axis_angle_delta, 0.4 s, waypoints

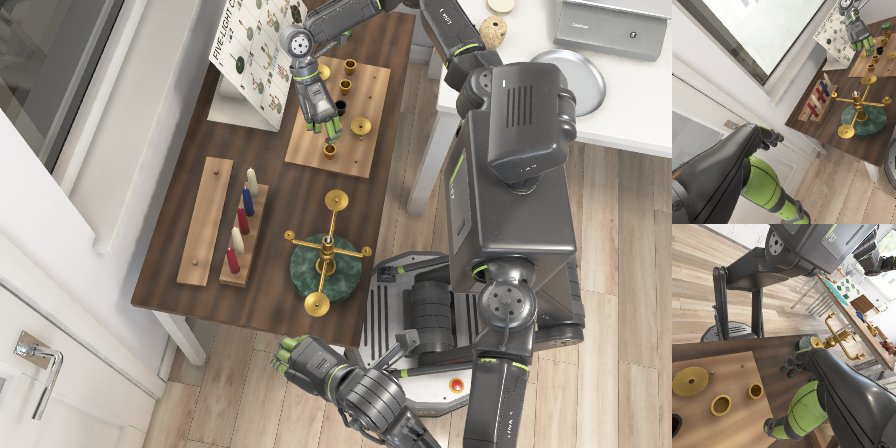R 357 -308 143, 0 0 -100, -50 86 0, 67, tips 15 6 125, 24 88 125, 7 88 125, -10 40 66, -21 39 60. L 361 323 399, 0 0 -100, -76 64 0, 96, tips 15 12 123, 21 -106 124, 4 -106 125, -13 -107 122, -28 -104 102. Base. Camera 382 533 1448, -4 -41 -91, -100 -1 5

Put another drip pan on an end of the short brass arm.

right position: 2.3 -12.7 -8.4; rotation: -0.03 -0.06 -1.00 3.9; gripper: 6.8; thumb: 0.0 0.0 0.0; index: 0.0 0.0 0.0; middle: 0.0 0.1 0.0; ring: 0.0 0.0 0.0; little: 0.0 0.0 0.0
left position: 0.0 -0.1 0.0
base: 0.0 0.0 0.0
